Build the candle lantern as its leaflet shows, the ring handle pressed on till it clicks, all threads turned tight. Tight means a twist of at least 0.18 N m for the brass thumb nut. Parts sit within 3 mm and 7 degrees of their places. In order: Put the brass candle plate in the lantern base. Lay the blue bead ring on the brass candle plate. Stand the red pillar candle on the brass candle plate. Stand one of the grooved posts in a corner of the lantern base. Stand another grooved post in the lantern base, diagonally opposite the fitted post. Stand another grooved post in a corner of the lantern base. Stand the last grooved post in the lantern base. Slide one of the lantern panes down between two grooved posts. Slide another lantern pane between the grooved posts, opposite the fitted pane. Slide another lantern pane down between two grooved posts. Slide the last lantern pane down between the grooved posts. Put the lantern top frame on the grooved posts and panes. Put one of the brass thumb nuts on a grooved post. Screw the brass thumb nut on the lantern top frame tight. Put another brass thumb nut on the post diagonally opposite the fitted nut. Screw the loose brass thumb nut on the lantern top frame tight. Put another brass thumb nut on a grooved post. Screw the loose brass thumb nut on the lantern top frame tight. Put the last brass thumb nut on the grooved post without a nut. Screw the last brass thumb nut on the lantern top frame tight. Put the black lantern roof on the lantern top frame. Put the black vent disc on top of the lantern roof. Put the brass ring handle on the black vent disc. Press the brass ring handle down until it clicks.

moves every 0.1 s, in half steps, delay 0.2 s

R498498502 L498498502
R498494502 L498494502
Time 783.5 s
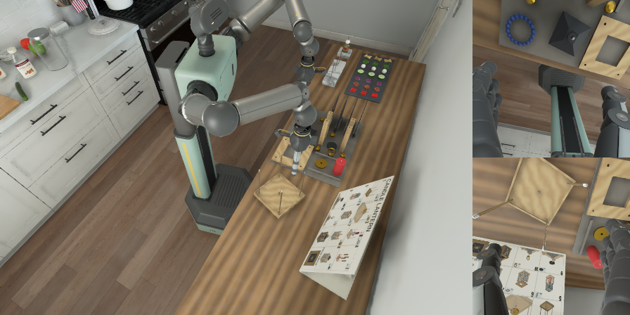C552 R545729423499600500529500596126t500425645i523574647m500574647r477574647e478640396 L567733528499600500471500404126t500576645i523426647m500426647r477426647e550642598

R498486502e504488502 L498486502e502488496
R498472502e506474501 L498472502e502474496
R498460502e506462501 L498460502e502462496
R496450502e504456502 L498452502e500456498
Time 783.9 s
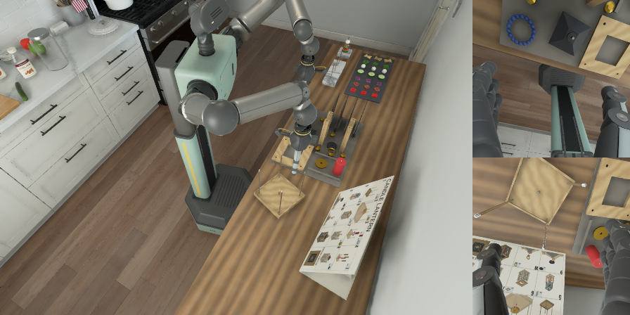C552 R545726423499600500529500596126t500425645i523574647m500574647r477574647e478639396 L567731528499600500471500404126t500576645i523426647m500426647r477426647e550641598

R498444502e502452504 L498446502e498454498
R498450502e504454504 L498450502e500456496
R498456502e506458503 L498456500e502458496
R498458500e506460503 L498460500e502460496
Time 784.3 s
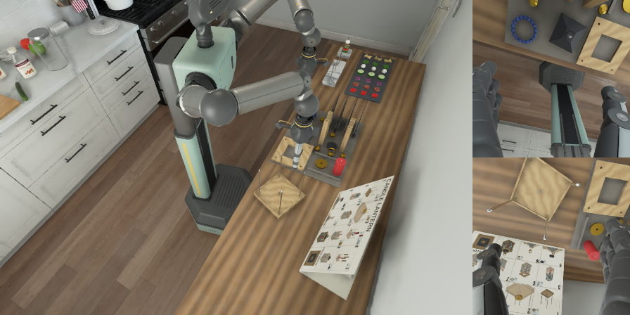C552 R545716423499600500529500596126t500425645i523574647m500574647r477574647e477630396 L567720528499600500471500404126t500576645i523426647m500426647r477426647e549631598

R500458500e504460502 L498458502e502462498
R498458502e504460502 L498458502e502462498
R498458502e506460503 L496458502e502460496
R498460502e506462501 L496460502e502462496
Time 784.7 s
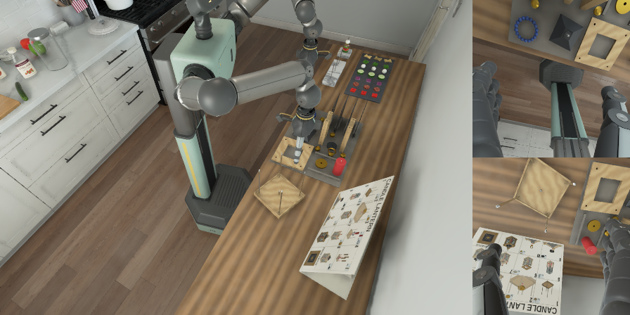C552 R545707423499600500529500596126t500425645i523574647m500574647r477574647e477621396 L567711528499600500471500404126t500576645i523426647m500426647r477426647e549622598

R498460502e506460501 L498460502e502462496
R498458502e504460502 L498458502e502460496
R498458502e504460502 L498458502e502460496
R496462502e506462501 L498462502e502462496
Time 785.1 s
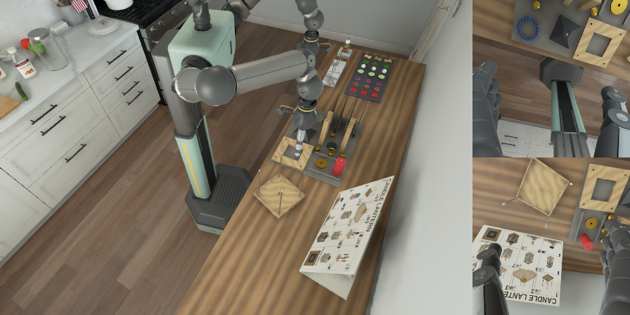C552 R545698423499600500529500596126t500425645i523574647m500574647r477574647e477612396 L567702528499600500471500404126t500576645i523426647m500426647r477426647e549613598

R496470502e508466499 L498470502e506466497
R498480502e508476499 L498482502e506478497
hold
hold
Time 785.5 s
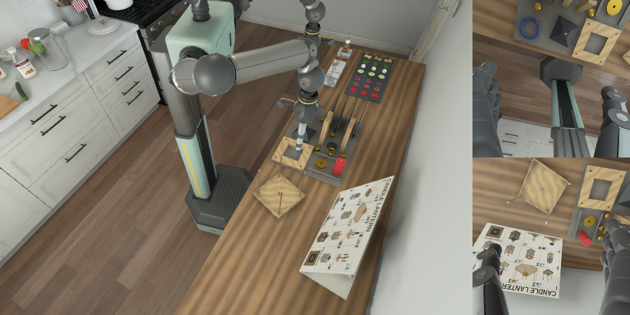C552 R545691423499600500529500596126t500425645i523574647m500574647r477574647e477604396 L567695528499600500471500404126t500576645i523426647m500426647r477426647e550605598

hold
hold
hold
B500497499
B499488494
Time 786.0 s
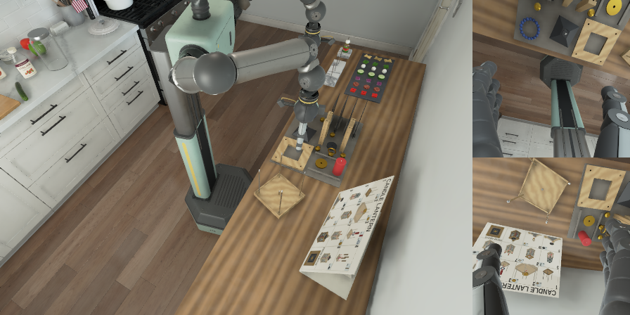C552 R545691423499600500529500596126t500425645i523574647m500574647r477574647e478602395 L567695528499600500471500404126t500576645i523426647m500426647r477426647e550604598

B497475488
B496462483
B495451478
B494446475
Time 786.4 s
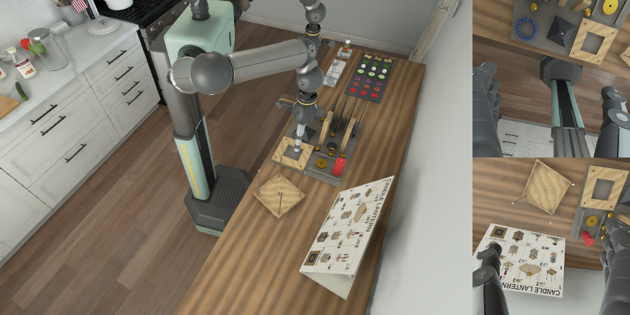C552 R542690419499600499531501595126t500425645i523574647m500574647r477574647e473602390 L566695523499600499470499405126t500576645i523426647m500426647r477426647e549604592

B493444474
B494448476
B495456479
B497467484
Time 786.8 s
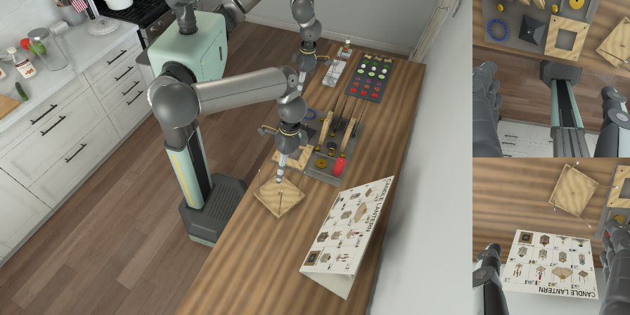C552 R522691385499600500538500592126t500425645i523574647m500574647r477574647e450602363 L554695487499600501462501407126t500576645i523426647m500426647r477426647e543604556

B498480491
hold
hold
hold
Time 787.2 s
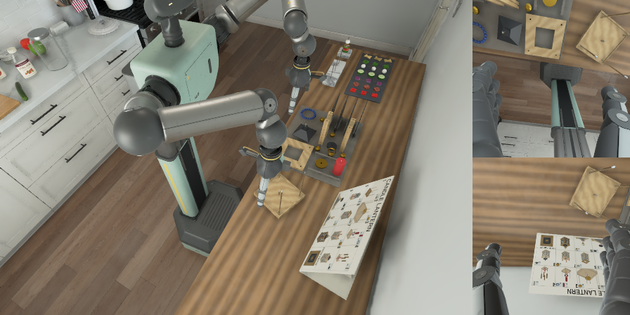C552 R511691371500600500542500591126t500425645i523574647m500574647r477574647e442602354 L547695471500600501458501409126t500576645i523426647m500426647r477426647e540604545

hold
hold
hold
hold
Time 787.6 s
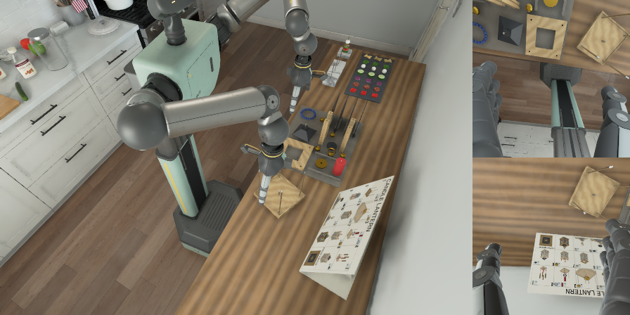C552 R513691373499600500542501591126t500425645i523574647m500574647r477574647e441602354 L549695474499600500459500409126t500576645i523426647m500426647r477426647e541604545

hold
hold
hold
R484498498500506500500e488494501 L506510503500490500500t500497500i500503500m500503500r500503500e501498490
